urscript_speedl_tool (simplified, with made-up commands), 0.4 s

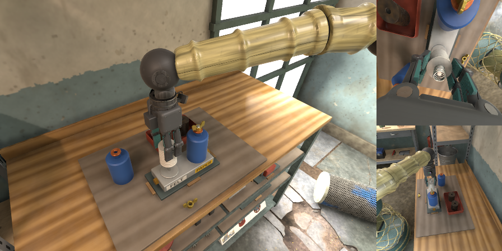R -53 428 404, 1 100 -1, 58 -1 -81, 50. Camera 593, 1 65 76, 100 -1 0

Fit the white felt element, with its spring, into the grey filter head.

speedl(in_tool([0.000, 0.000, 0.094, 0.00, 0.00, 0.00]), a=5)
rq_move(153)
